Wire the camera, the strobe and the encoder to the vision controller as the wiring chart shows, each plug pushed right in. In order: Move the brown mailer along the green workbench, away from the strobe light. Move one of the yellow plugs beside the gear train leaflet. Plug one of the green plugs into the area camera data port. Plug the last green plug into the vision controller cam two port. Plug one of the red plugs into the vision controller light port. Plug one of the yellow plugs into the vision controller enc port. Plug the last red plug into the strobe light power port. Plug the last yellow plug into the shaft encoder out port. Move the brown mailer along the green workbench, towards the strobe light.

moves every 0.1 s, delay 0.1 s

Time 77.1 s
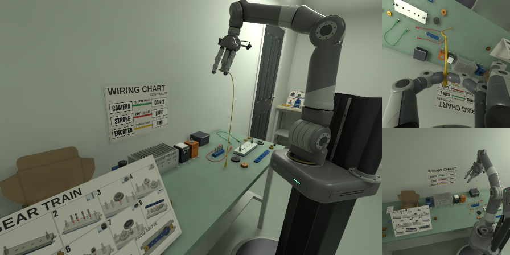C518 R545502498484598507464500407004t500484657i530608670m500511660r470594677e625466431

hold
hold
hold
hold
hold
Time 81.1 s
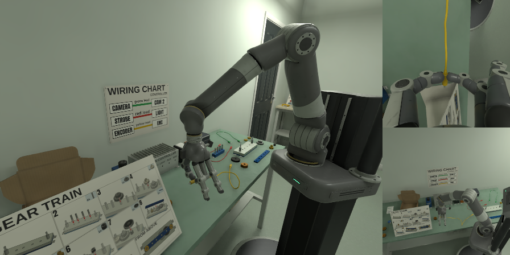C518 R508612402507600495565492425004t500484657i530608670m500511660r470594677e581479401

R485542473497490500500e468525489
R487540476498491500500e470523499
R491535484498493500500e474519507
R494530492498496501500e480515507
R497524497e485512504
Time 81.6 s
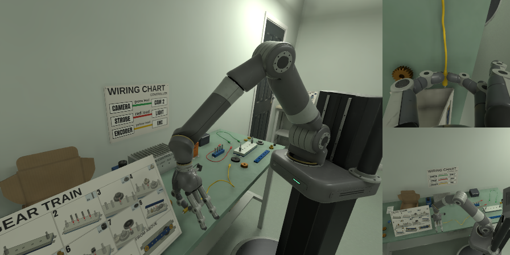C518 R502633390511599493576487437004t500484657i530608670m500511660r470594677e564492397

R498519500e488509505
R499511501e493505505
R500504501e498502503
R500500500
hold
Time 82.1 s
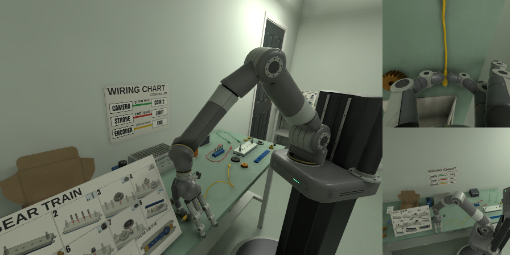C518 R502640389510599492577488437004t500484657i530608670m500511660r470595676e559496399

hold
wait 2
Rt500506497m500489494
R500497500t500500501m500499500
R500490500t500498500m500501500
R500481501t500497500m500503500
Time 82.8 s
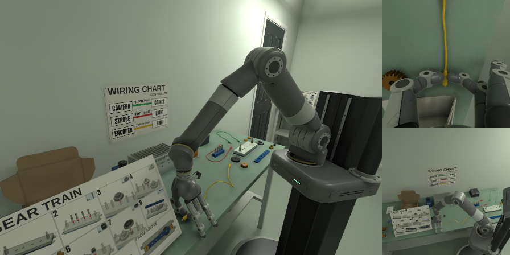C518 R501639389509599492577488437005t500483658i530608670m500511661r470595677e560495399

R502472505501504501500t500496499m500504499
R505467511502509502500t500491500i500506496m500511500r500511494
R510471524503519505500t500493500i500507495m500511500r500517491
R515477537504529509500r500517490
R517480543503533510500i500511491m500504500r500516489
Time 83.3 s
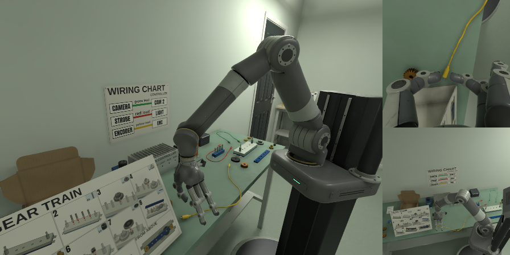C518 R504625397501600494562495422023t500475658i530612667m500521660r470607670e574483402

R518481542502534511500r500514490
R517482543500534511500i500509492r500511491e537480508
R517482543499533511500i500508493r500507494e536482510
R518482543498533512500i500505496e536483515
R518483543496533512500i500505496e535485518
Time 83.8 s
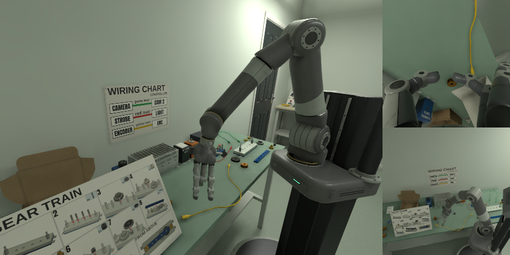C518 R513614421478597500502501400027t500474658i530621660m500524660r470623658e594472410

R518484544495533511500
R516486545494533510500
R511489547493533509500
R507491550492533508500i500502498
R508492552491533506500
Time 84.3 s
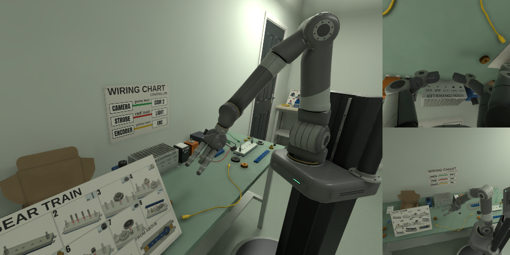C518 R520606447461592508443483420027t500474658i530623659m500524660r470624657e608467420

R512494552491533505500
R517496550491532505500
R522498548492532504500
R527499545492533503500
R530500543492533502500i500503497
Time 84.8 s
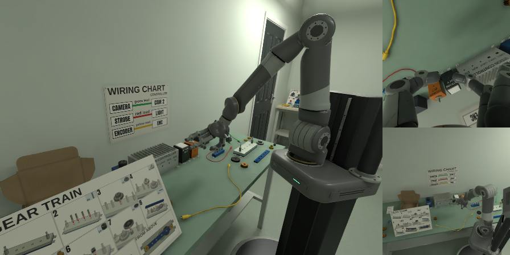C518 R529603474461590516410466473027t500474658i530623659m500524660r470624657e610467425

R531501542492533503500
R530501541493533503500e491502498
R527501543494534504500e481504496
R523500545494534505500
R522501547494533505500
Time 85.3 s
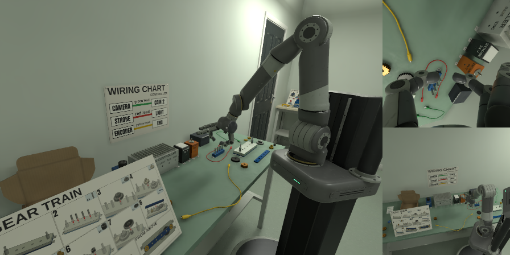C518 R544603496467591525414460532027t500474658i530622659m500524660r470624657e607468425

R521501547494533505500
R521502547494533506500
R521503547494533506500
R521504547492533505500
R520506546490533505500
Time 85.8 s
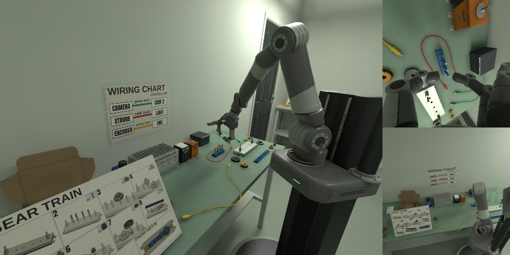C518 R557604525476592531462462584027t500474658i530622659m500524660r470624657e581477431

R520508546489533504500
R520509546488533503500
R519511545487533501500e460545543
R519513544486532500500e468549549
R518515543486532498500
